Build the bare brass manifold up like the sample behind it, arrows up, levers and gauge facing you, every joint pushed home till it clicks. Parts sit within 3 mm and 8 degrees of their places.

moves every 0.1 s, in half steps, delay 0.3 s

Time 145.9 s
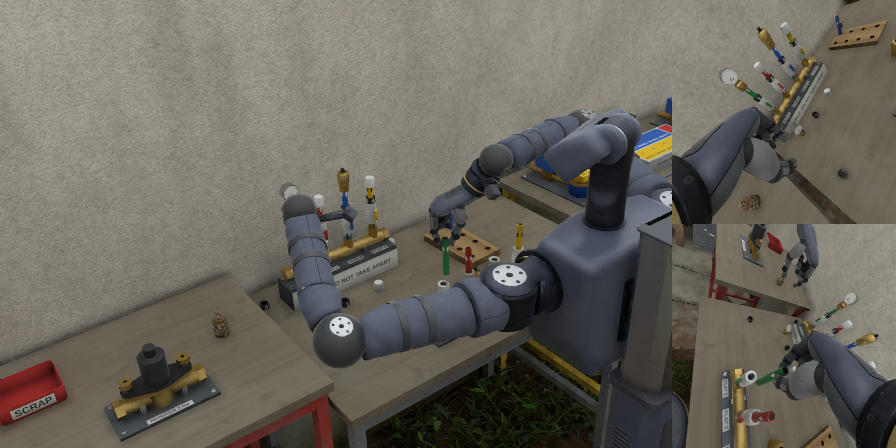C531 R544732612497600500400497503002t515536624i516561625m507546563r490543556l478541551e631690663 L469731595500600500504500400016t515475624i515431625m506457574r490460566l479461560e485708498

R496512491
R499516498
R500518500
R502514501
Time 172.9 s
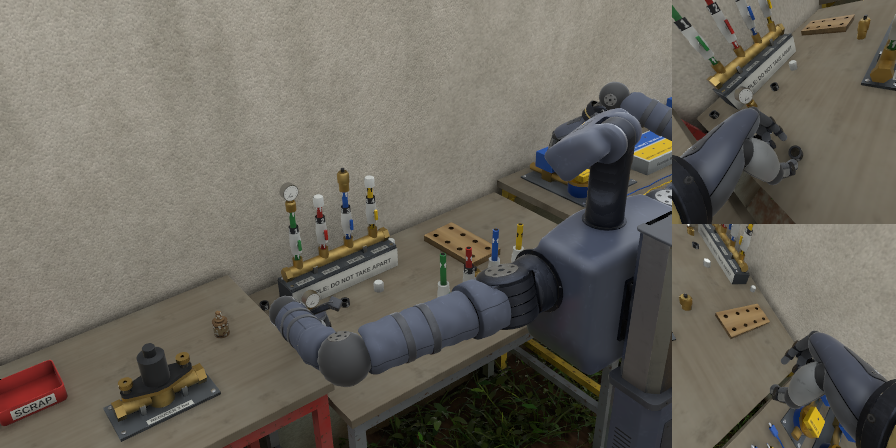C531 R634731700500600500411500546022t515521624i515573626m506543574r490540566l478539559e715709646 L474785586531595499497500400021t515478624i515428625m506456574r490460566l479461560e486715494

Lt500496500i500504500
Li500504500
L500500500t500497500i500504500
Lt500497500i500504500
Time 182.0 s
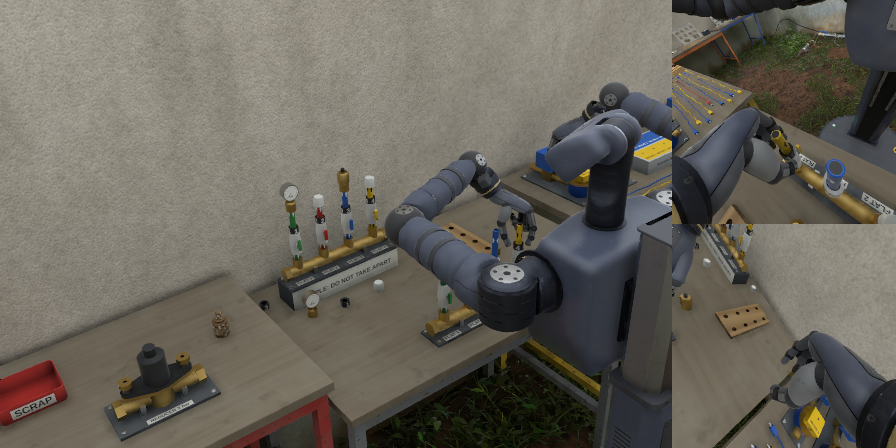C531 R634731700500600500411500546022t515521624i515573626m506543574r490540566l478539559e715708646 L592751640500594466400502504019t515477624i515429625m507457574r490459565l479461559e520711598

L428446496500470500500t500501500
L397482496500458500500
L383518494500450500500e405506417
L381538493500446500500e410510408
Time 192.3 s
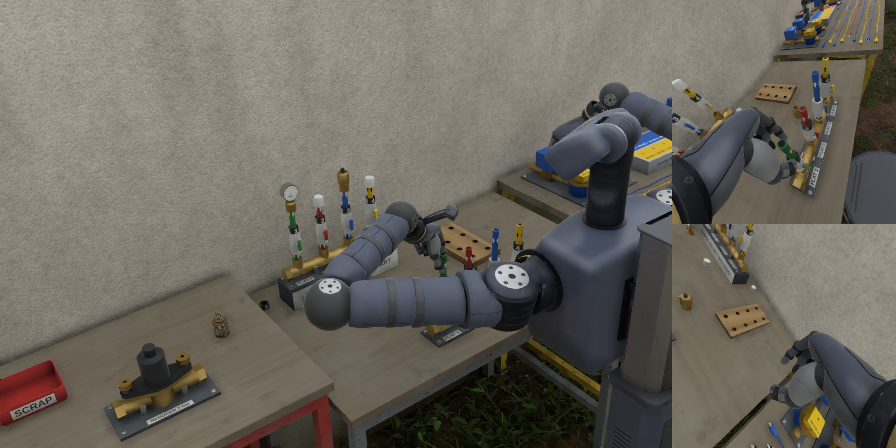C531 R634731700500600500411500546022t515521624i515573626m506543574r490540566l478539559e716708645 L542740607531595494479500402020t515478624i515429625m506457573r490459564l479461558e481701517

L416510468502490509500
L397520496502490509500
L392524513499490510500
L394526522499488510500
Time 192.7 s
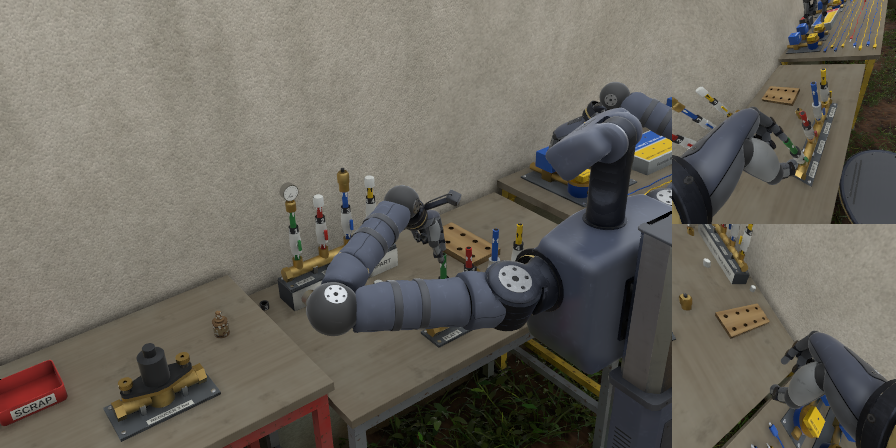C531 R634731700500600500411500546022t515521624i515573626m506543574r490540566l478539559e716708645 L535732598527596496484501401020t515478624i515429625m506457574r490460566l478461559e483702504

L395528526501486511500
L397528527501488513500
L396530529501488513500
L399532534501486513500e494498521
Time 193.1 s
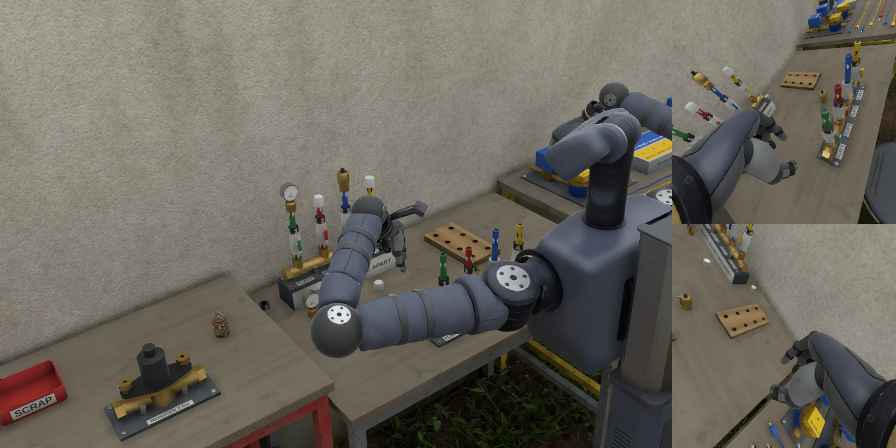C531 R634731700500600500411500546022t515521624i515573626m506543574r490540566l478539559e716708645 L512737601521598499492500400020t515478624i515429625m506457574r490460566l478461559e484705501

L400532536501486513500e492496527
R500500500 L402532539501486513500e491496533
L402536539499486512500e490496541
L403536541499486512500
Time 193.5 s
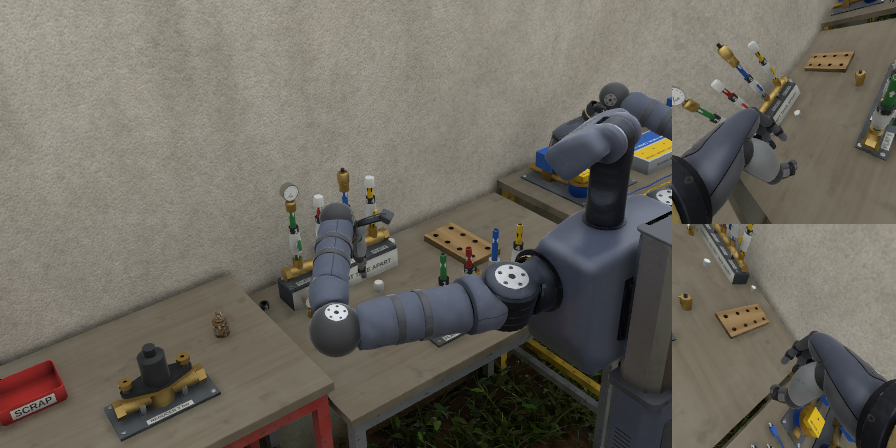C531 R634731700500600500411500546022t515521624i515573626m506543574r490540566l478539559e716708645 L490744608513599500502500400020t515478624i515429625m506457574r490460566l478461559e482705505

L404538544501486513500
L408540547501486513500
L410544547499488512500
L411546550499488512500
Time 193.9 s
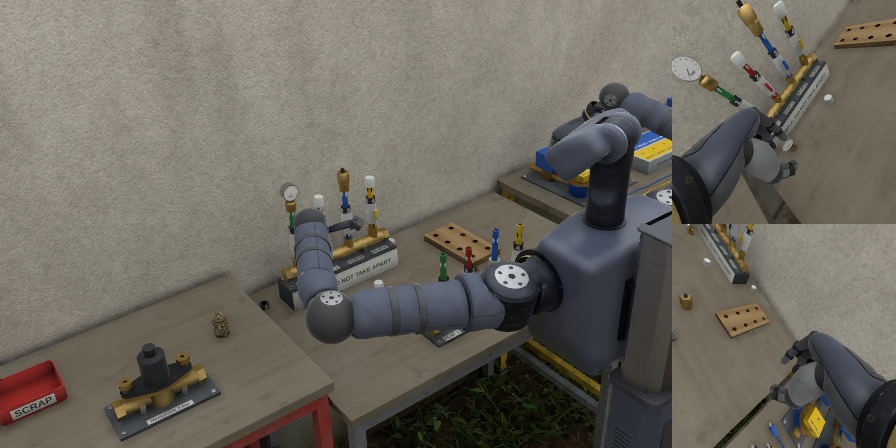C531 R634731700500600500411500546022t515521624i515573626m506543574r490540566l478539559e716708645 L471750615506600500511499401020t515478624i515429625m506457574r490460566l478461559e481705512

L414548553499488512500e498512580
L418552556499488512500e503516586
L421556559499488510500e508526596
L429560559499490510500e516532606
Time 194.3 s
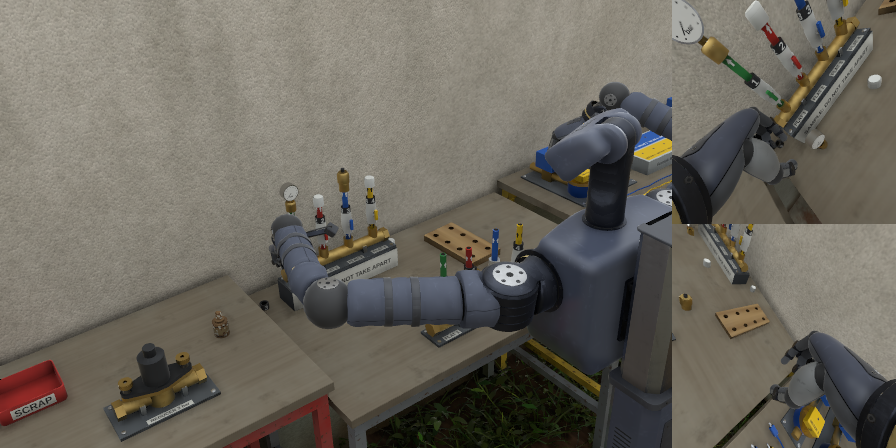C531 R634731700500600500411500546022t515521624i515573626m506543574r490540566l478539559e716708645 L448761626497600499521500402020t515478624i515429625m506457574r490460566l478461559e479708530

L443554555500492508500
L460542545500494506500
L480524526501496504500
hold
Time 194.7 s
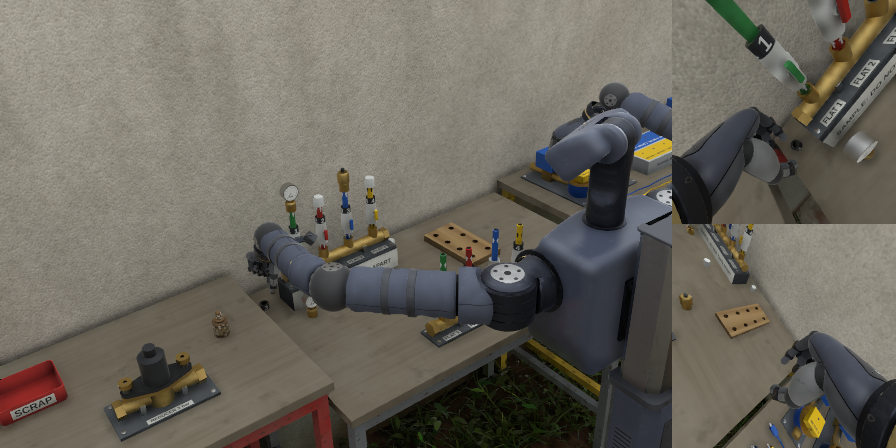C531 R634732700500600500411500546022t515521624i515573626m506543574r490540566l478539559e715709646 L432773638490599496528499404020t515478624i515429625m506457574r490460566l478461559e483714551

hold
hold
hold
hold
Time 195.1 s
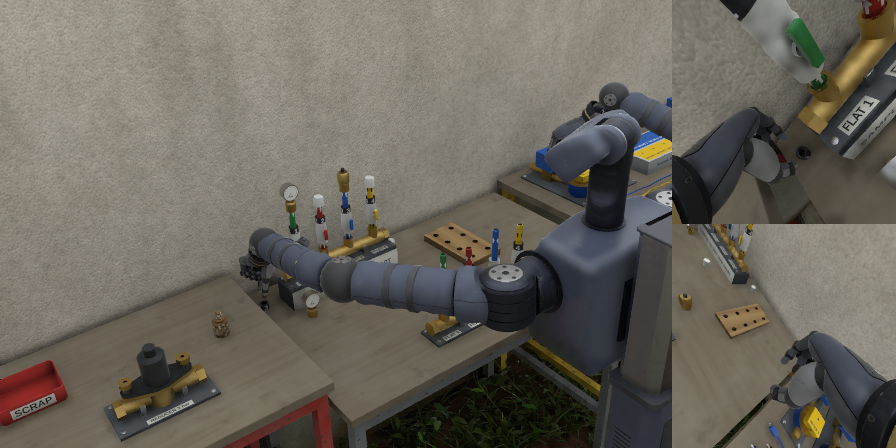C531 R634731700500600500411500546022t515521624i515573626m506543574r490540566l478539559e715709646 L428778642488599496530500405020t515478624i515429625m506457574r490460566l478461559e485717557

L501500502
hold
L501500502
hold
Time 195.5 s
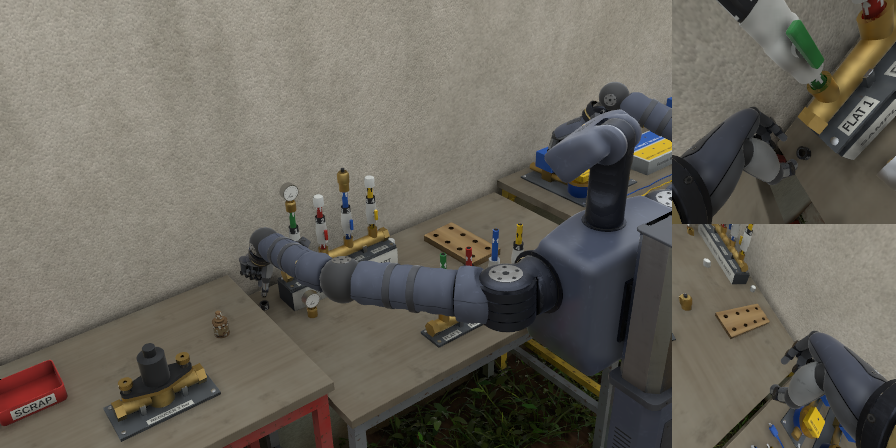C531 R634731700500600500411500546022t515521624i515573626m506543574r490540566l478539559e715709646 L428778642488599496531500405020t515478624i515429625m506457574r490460566l478461559e485717557

hold
hold
L500516500
L498534499
L498548499
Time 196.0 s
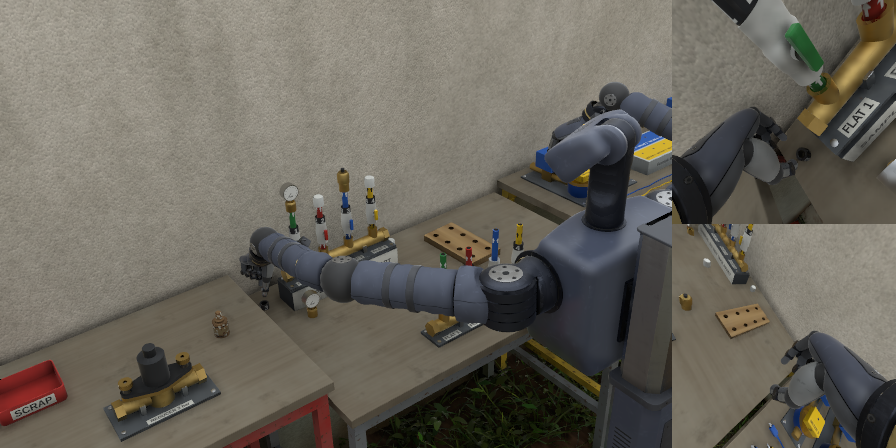C531 R634731700500600500411500546022t515521624i515573626m506543574r490540566l478539559e715709646 L428778643488599497531500405020t515478624i515429625m506457574r490460566l478461559e485717558

L500550500t501497500i500504500
L500540500t501496500i500505500
L500524500t500497501
L500512500t500497501i500505500
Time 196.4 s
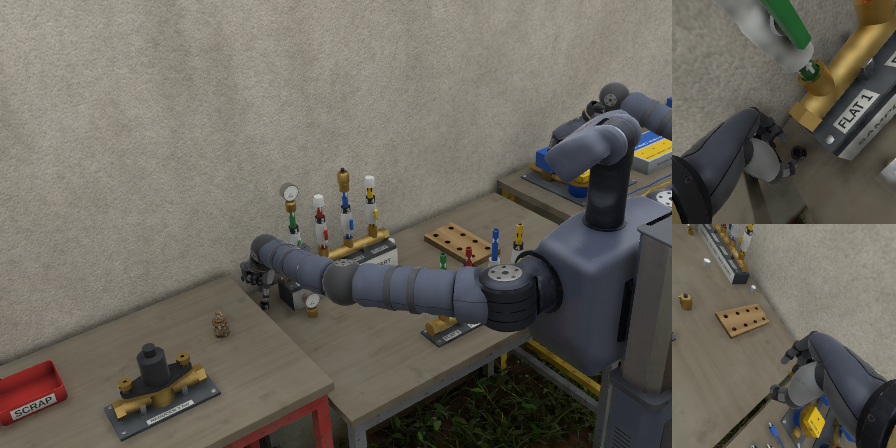C531 R634731700500600500411500546022t515521624i515573626m506543574r490540566l478539559e715709646 L428785642488599496531500405020t515478624i515429625m506457574r490460566l478461559e487722560

Lt500497500i500505500
Lt500495500i500505500
Lt500494500i500505500
Lt500495499i500504499
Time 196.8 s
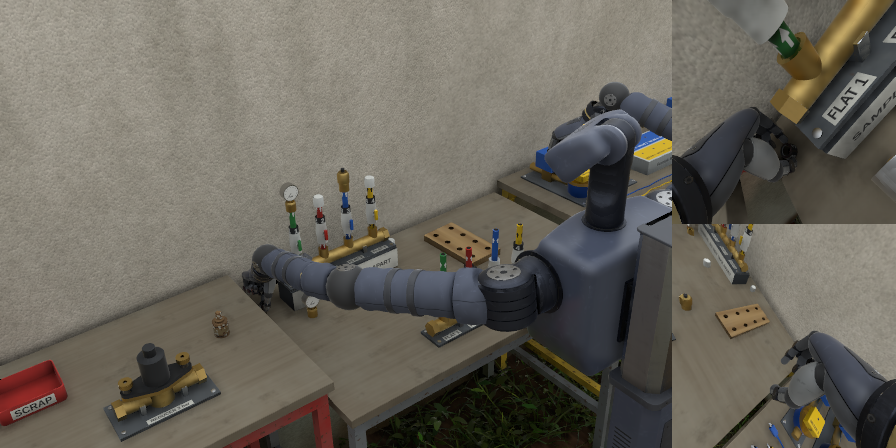C531 R634731700500600500411500546022t515521624i515573626m506543574r490540566l478539559e715709646 L428790643488599497531500405013t515474625i515434625m506457574r490460566l478461559e488725561

Lt500491497i501509497m500500497r500500497l500500498
Lt501487496i502514495l501500497
Li502513496m500500497r500500497
Lt501486496i502513496m500500497r500500497l501499497
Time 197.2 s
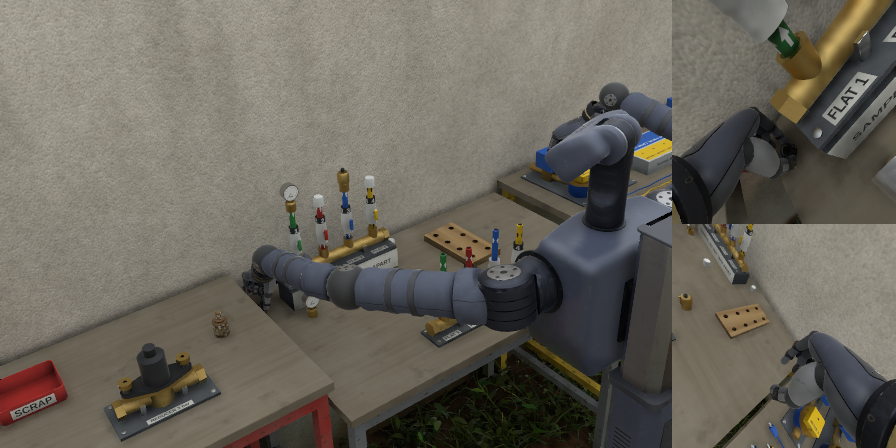C531 R634731700500600500411500546022t515521624i515573626m506543574r490540566l478539559e715709646 L428790643488599497531500405010t515472625i515436626m506457574r490460566l478461559e488725561

Lm500500497r500500497
Lm500500497l500500498
Lm500500497r500500497l500500498
hold
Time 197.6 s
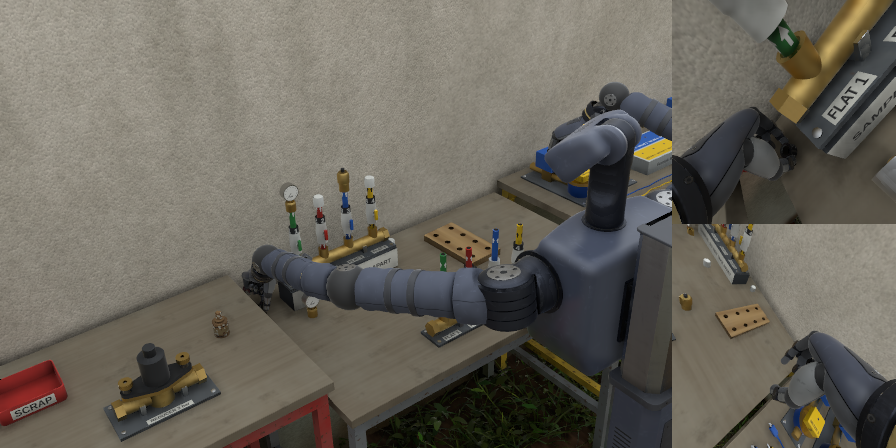C531 R634731700500600500411500546022t515521624i515573626m506543574r490540566l478539559e715709646 L428790643488599497531500405009t515471624i515437625m506456570r490460562l479460556e488725561

Lm500500497r500499497l500499498
hold
Lm500500497l500499498
L501490498m500499498r499499498
L501476498
L503454497
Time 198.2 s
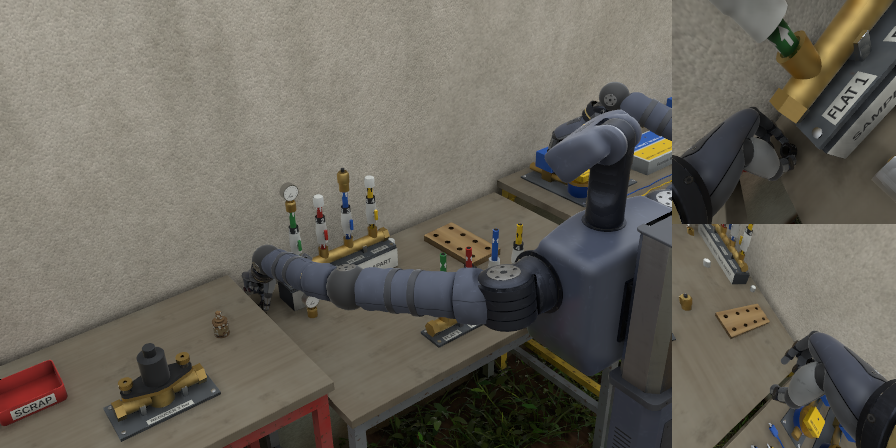C531 R634731700500600500411500546022t515521624i515573626m506543574r490540566l478539559e715709646 L428790643488599497531500405009t515471624i515437625m507456565r490459558l479459552e488725561

L509436492m500499499r500498499
L521428479e475444443
L542434462
L560442449
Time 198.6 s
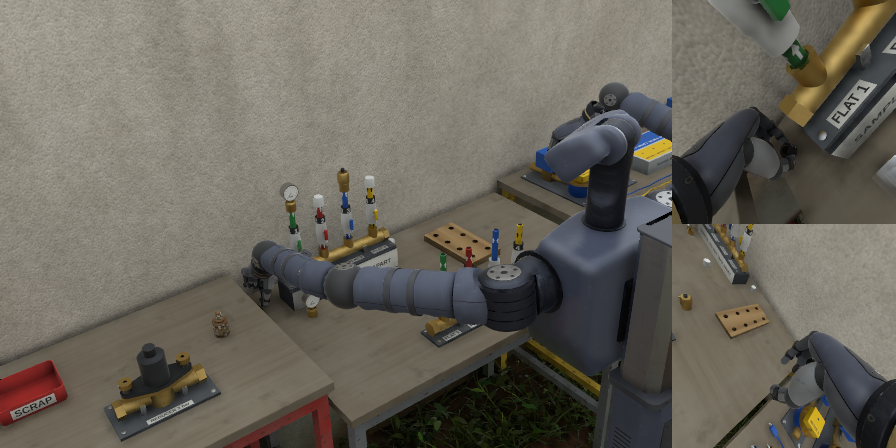C531 R634731700500600500411500546022t515521624i515573626m506543574r490540566l478539559e715709646 L428783642488599497531500405010t515471624i515437625m507455563r490458556l478459551e485719556

L574446446
L583448449
L588454452
L592460455e501478430
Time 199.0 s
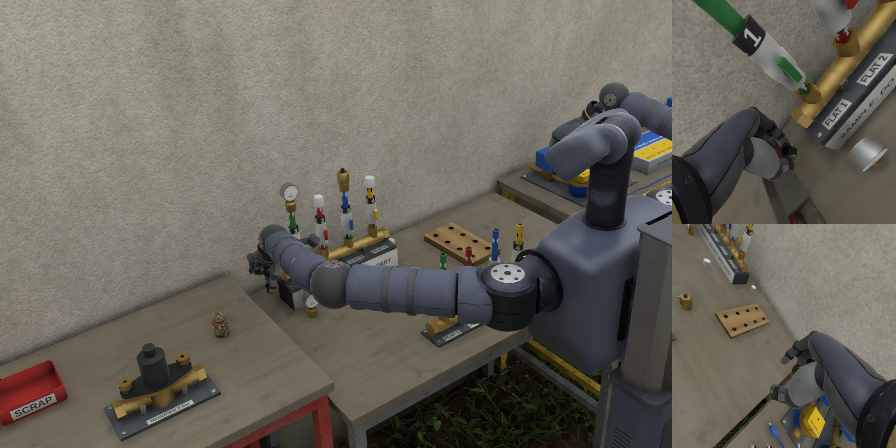C531 R634731700500600500411500546022t515521624i515573626m506543574r490540566l478539559e716708646 L438770634488599497531501405010t515471624i515437625m507455563r490457556l478459551e480708537

L597466459e504480443
L600472462501500498500
L601476466
L604482471500500500500
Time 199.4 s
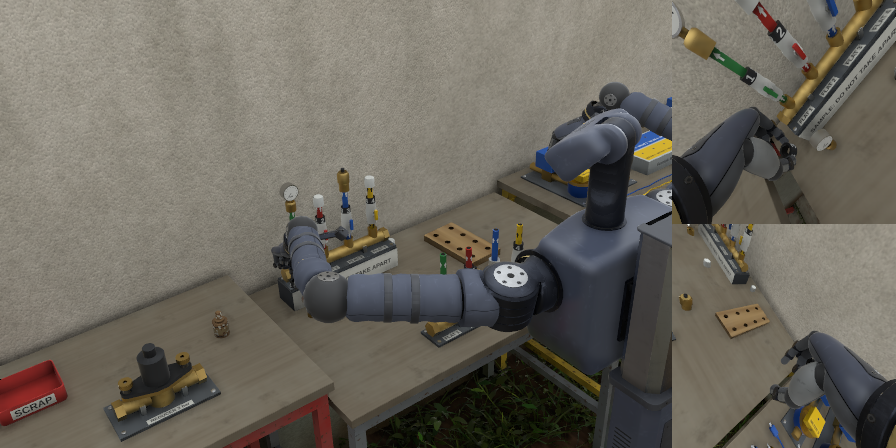C531 R634731700500600500411500546022t515521624i515573626m506543574r490540566l478539559e716708645 L457760623487599497531501405010t515471624i515437625m507455563r490457556l478459551e480703521

L605488476
L607494481
L608502487
L606514499e495490534
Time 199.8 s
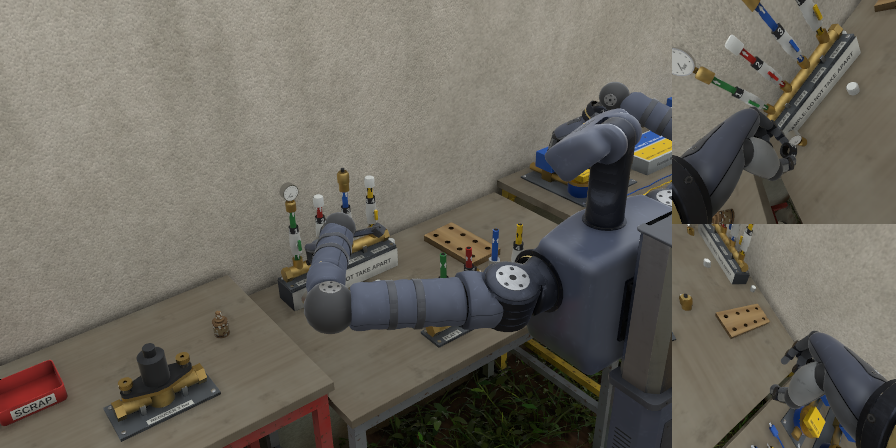C531 R634731700500600500411500546022t515521624i515573626m506543574r490540566l478539559e716708646 L479756616487599498531502405010t515471624i515437625m507455563r490457556l478459551e481703514

L596528519e494492565
L570542541500500500500e495500582
L522556562e498510580
L488568565e499518562
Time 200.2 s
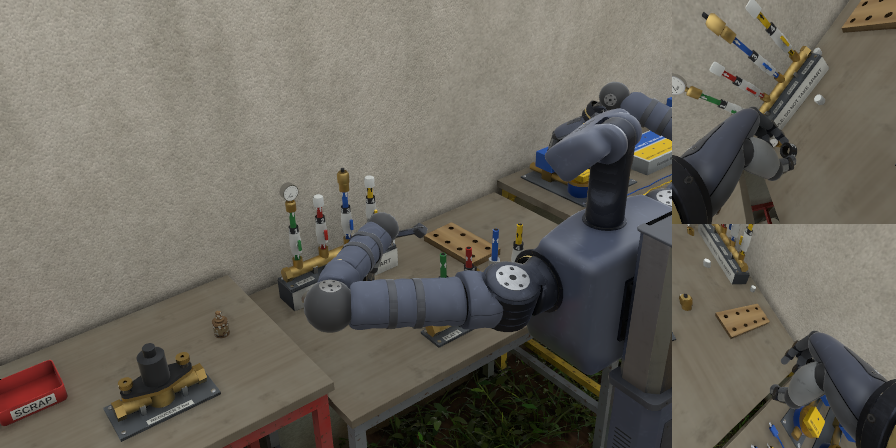C531 R634731700500600500411500546022t515521624i515573626m506543574r490540566l478539559e716708645 L501757615487599498531502405010t515471624i515437625m507455563r490457556l478459551e480702521

L482584541e499532539
L487592515e498540520
L493582502e499538512
L498560499e500526508
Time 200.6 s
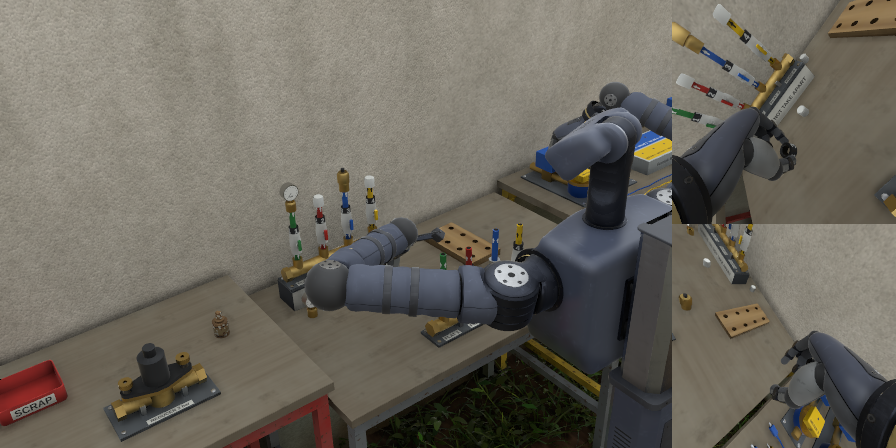C531 R634732700500600500411500546022t515521624i515573626m506543574r490540566l478539559e716708645 L506770627487599498531502405010t515471624i515437625m507455563r490457556l478459551e480706536

L500530500502500501500
hold
hold
hold
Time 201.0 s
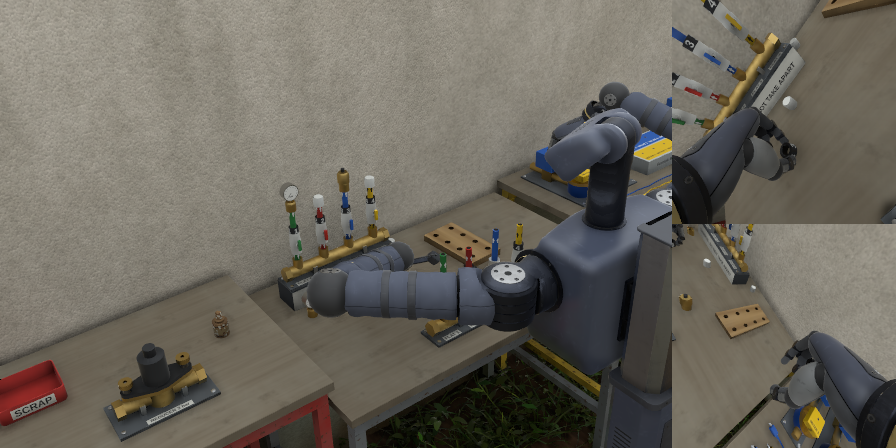C531 R634731700500600500411500546022t515521624i515573626m506543574r490540566l478539559e716708645 L505785627487599498531502405010t515471624i515437625m507455563r490457556l478459551e480712538

hold
L500506500
L500512500
L500516500498500499500
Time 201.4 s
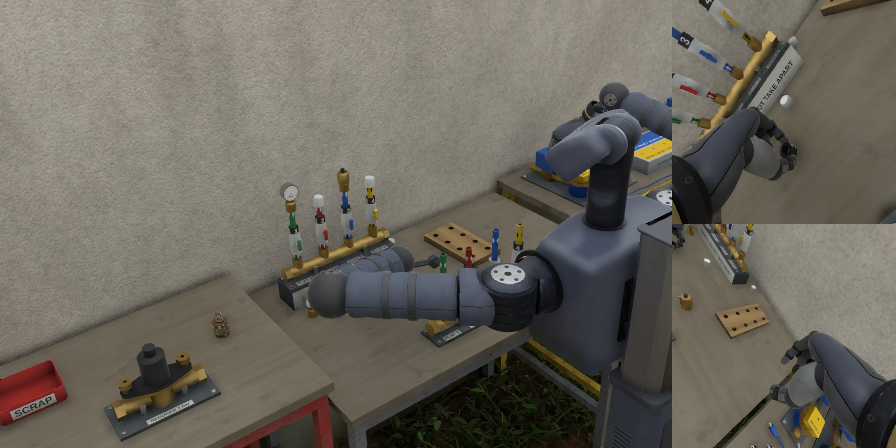C531 R634731700500600500411500546022t515521624i515573626m506543574r490540566l478539559e715708646 L505786627487599499531503405010t515471624i515437625m507455563r490457556l478459551e480712538

L500518500
L500516500498500501500
L500510500
hold
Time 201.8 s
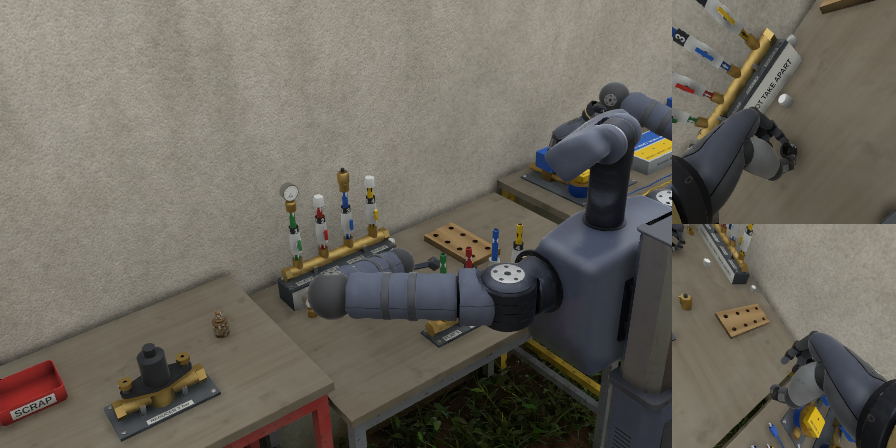C531 R634731700500600500411500546022t515521624i515573626m506543574r490540566l478539559e715708646 L505788627487599498531502405010t515471624i515437625m507455563r490457556l478459551e480713539

hold
L500500500
hold
Lt501490498i502510497
